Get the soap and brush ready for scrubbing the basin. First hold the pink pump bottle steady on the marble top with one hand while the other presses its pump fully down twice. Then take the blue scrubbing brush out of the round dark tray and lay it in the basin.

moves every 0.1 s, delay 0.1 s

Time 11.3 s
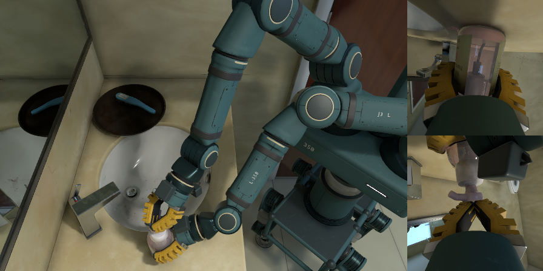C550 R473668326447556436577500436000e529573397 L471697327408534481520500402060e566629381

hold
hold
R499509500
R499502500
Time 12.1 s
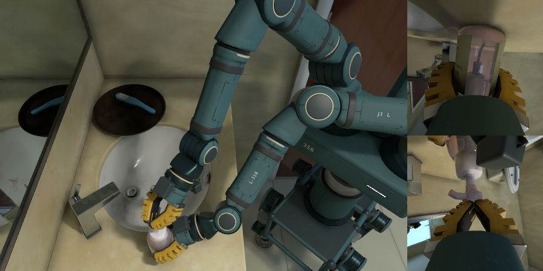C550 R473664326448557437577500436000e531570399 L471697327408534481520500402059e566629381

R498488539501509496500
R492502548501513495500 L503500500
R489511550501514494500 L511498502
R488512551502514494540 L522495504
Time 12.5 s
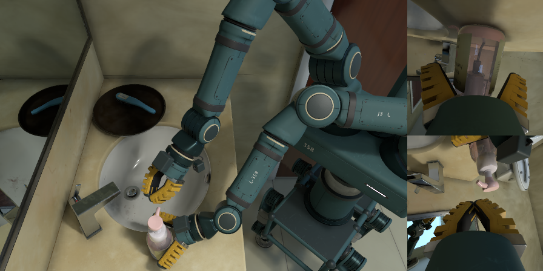C550 R472660342443561445568497426000e535564407 L472697327408534481520500402087e566629381

R489511552502515494540 L532490507
R489512551501515493540 L537485508
R489512549501514493540 L535478507e510473521
R488512551502514494540 L532471506e512470520
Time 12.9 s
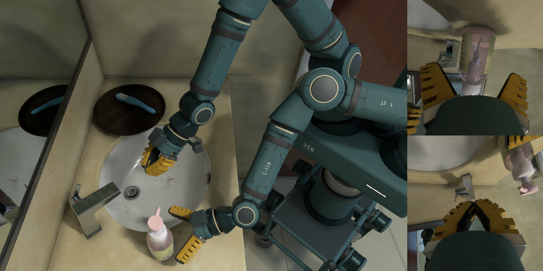C550 R467665364439568459550492413000e535562414 L484692329408534481520500402087e568620388

R490511550502514494540 L524467505e512469514
R490512551502514494540 L518466504e512462504
R489512549502514494540 L512470502e511462495
R488512551502515494520 L509475501e510469495
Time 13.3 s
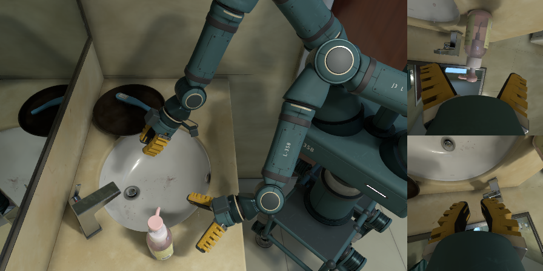C550 R462670387439574474530491405036e534563419 L496679332408534481520500402087e574606394

R489512551501515494500 L505486501
R489512550501514494500
R489513551502514494500
R489512550502514494500
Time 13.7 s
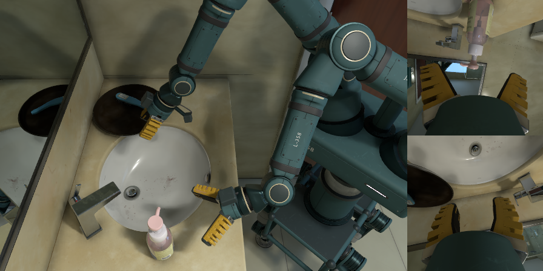C550 R457675409442580489507491401058e530565424 L498672332408534481520500402087e577597393

R490511551502515494500
R490512552502515494500
R489512550501514494500
R489511549501514494500
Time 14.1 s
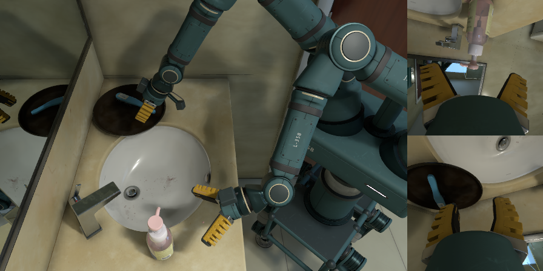C550 R453680432448586503484494401058e526569428 L498672332408534481520500402087e576597393

R490511547502513494500
R492510541502511495500
R493508535501510496500
R494506527501508497500
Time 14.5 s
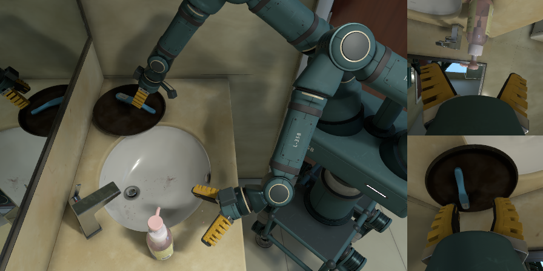C550 R448685452458590514465498406058e520576431 L498672332408534481520500402087e576597393

R497503516501505498500
hold
R500500500
hold
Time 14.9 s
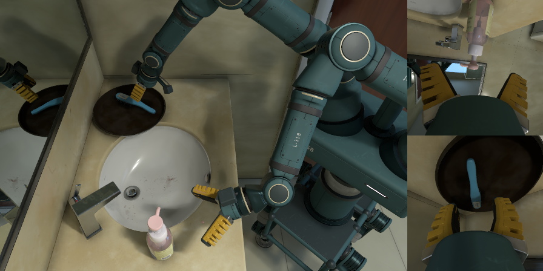C550 R447687460462591518457500409058e518579432 L498672332408534481520500402087e576597393

hold
hold
hold
hold
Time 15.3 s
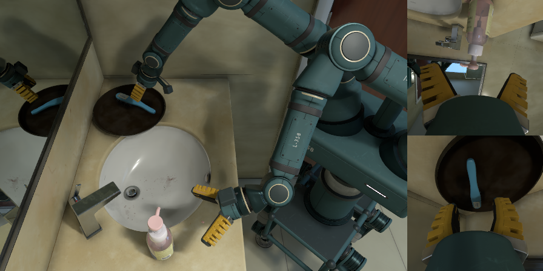C550 R447687460462591518458500409058e518579432 L498672332408534481520500402087e576597393

hold
hold
hold
R492508504
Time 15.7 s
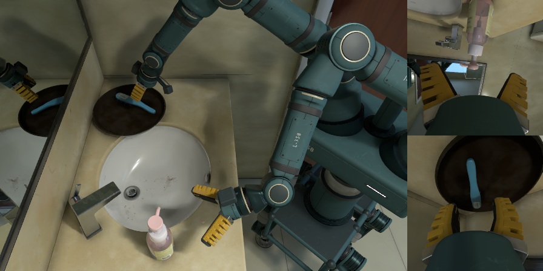C550 R447687460462591518458500409058e518579432 L498672332408534481520500402087e576597393

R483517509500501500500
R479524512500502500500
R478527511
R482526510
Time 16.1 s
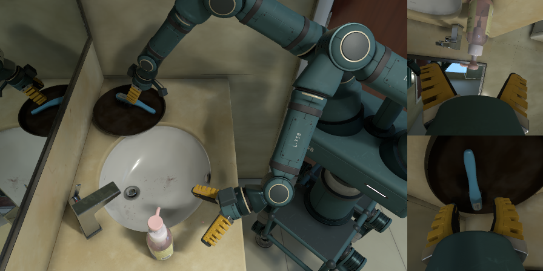C550 R441693463462591519456500410058e513587433 L498672332408534481520500402087e576597393

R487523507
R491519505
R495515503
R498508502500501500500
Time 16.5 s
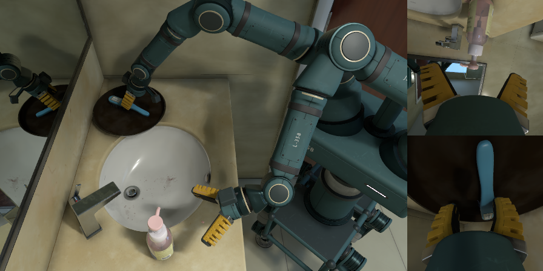C550 R434704466462591519456500410058e507598436 L498672332408534481520500402087e576597393

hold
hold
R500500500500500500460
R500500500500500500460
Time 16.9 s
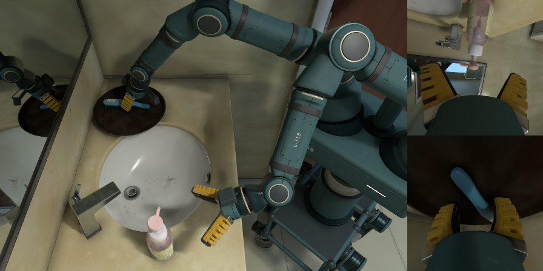C550 R434706467463591519455500411058e507600436 L498672332408534481520500402087e576597393

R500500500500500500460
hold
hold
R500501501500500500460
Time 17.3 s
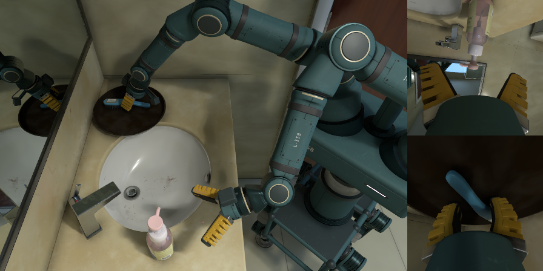C550 R434706466462591519455500411041e507600436 L498672332408534481520500402087e576597393

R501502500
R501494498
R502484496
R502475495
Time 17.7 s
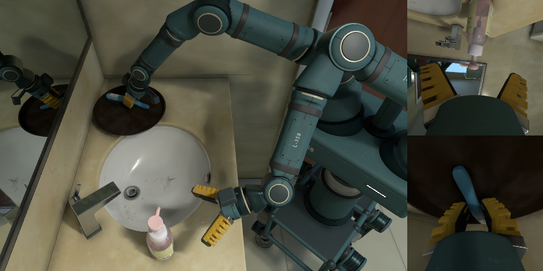C550 R434704466462591518456500410018e507599436 L498672332408534481520500402087e576598393

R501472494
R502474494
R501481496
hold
